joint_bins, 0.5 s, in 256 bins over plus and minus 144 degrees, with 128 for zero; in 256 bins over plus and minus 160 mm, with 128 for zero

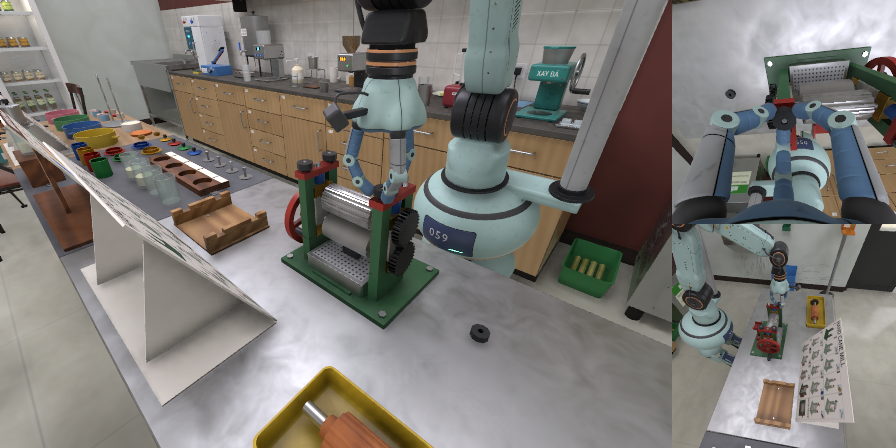R joints -5 3 105 -1 62 131, 402 37 227, 0 0 -100, -57 -82 0, 22, tips 0 -18 146, 17 10 146, -18 9 146. Torso joints 208. Base. Camera 751 278 424, -61 -59 -52, -69 72 -1

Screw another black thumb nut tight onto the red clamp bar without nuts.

128 128 128 128 128 130 60 128 116 132 141 134 132 116 135 133 128 128 128 128
